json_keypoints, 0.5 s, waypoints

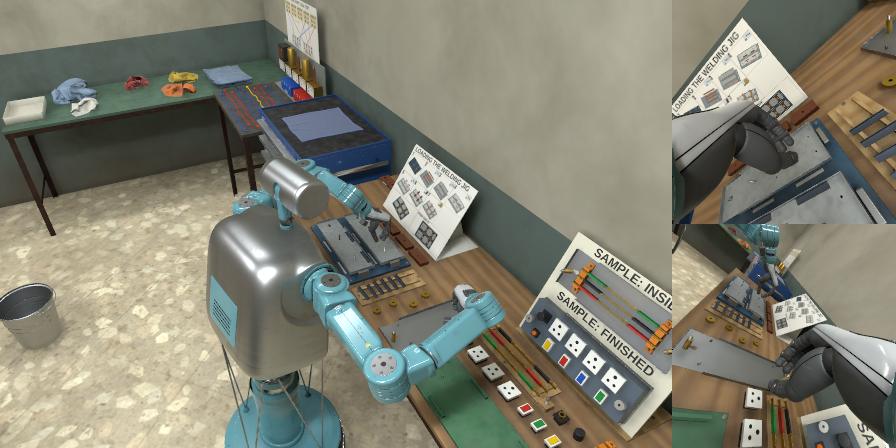R 391 -437 191, 15 21 -97, 55 79 26, 22, tips 15 29 124, 22 65 125, 4 65 125. L 494 32 127, 0 0 -100, -99 13 0, 10, tips 15 -35 124, 21 -59 125, 5 -59 125. Base. Camera -430 -1072 1198, 46 68 -57, 82 -58 -4
{"right": {"points": [373.2, -462.9, 307.3, 380.0, -453.8, 186.0, 403.0, -420.8, 196.9], "thumb": [14.8, 28.7, 124.0], "index": [21.6, 65.5, 125.4], "middle": [4.1, 65.2, 125.4]}, "left": {"points": [494.6, 32.9, 246.6, 479.4, 34.3, 126.7, 508.8, 30.4, 126.6], "thumb": [15.5, -34.6, 123.9], "index": [21.1, -59.5, 125.4], "middle": [4.5, -59.1, 125.2]}, "base": [0.0, 0.0, 0.000]}

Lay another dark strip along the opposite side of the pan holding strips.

{"right": {"points": [373.2, -462.3, 307.5, 379.8, -453.4, 186.2, 403.0, -420.0, 197.2], "thumb": [14.7, 28.7, 124.0], "index": [21.5, 65.5, 125.4], "middle": [4.0, 65.4, 125.4]}, "left": {"points": [494.3, 33.9, 246.7, 479.3, 35.1, 126.8, 508.7, 31.2, 126.7], "thumb": [15.6, -34.6, 123.9], "index": [21.1, -59.7, 125.3], "middle": [4.6, -59.2, 125.2]}, "base": [-32.7, 47.3, -0.287]}
